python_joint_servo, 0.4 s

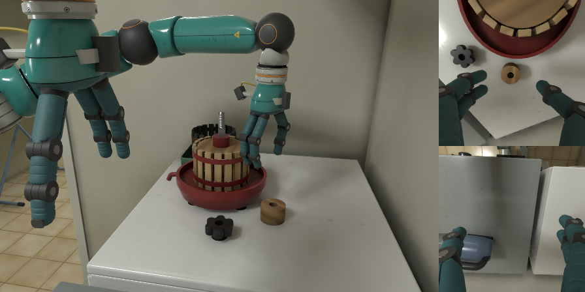R joints 147 56 -82 97 124 -98 -16, 435 -62 251, 0 0 -100, 0 100 0, 126, tips 0 -75 146, 12 74 147, -12 74 147. L joints 133 61 -101 59 -65 93 75, 632 289 141, -2 0 -100, 61 79 -1, 69, tips 0 43 145, 12 -43 147, -12 -43 146. Torso joints 383. Base. Camera 605 -362 394, -10 93 -34, 99 10 0
right.servo_j([2.569, 0.981, -1.435, 1.684, 2.170, -1.716, -0.272])
right.gripper.move(0.126)
right.move_thumb(0.000, -0.075, 0.146)
right.move_index(0.012, 0.074, 0.147)
right.move_middle(-0.012, 0.074, 0.147)
left.servo_j([2.316, 1.073, -1.756, 1.025, -1.143, 1.621, 1.315])
left.gripper.move(0.069)
left.move_thumb(0.000, 0.043, 0.145)
left.move_index(0.012, -0.043, 0.147)
left.move_middle(-0.012, -0.043, 0.146)
torso.move(0.383)
base.move(0.000, 0.000, 0.000)

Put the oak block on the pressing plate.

right.servo_j([2.563, 0.981, -1.436, 1.687, 2.168, -1.712, -0.272])
left.servo_j([2.246, 0.981, -1.817, 0.959, -1.112, 1.501, 1.600])
left.gripper.move(0.070)
left.move_thumb(0.000, 0.044, 0.145)
left.move_index(0.012, -0.043, 0.146)
left.move_middle(-0.012, -0.043, 0.147)
torso.move(0.385)
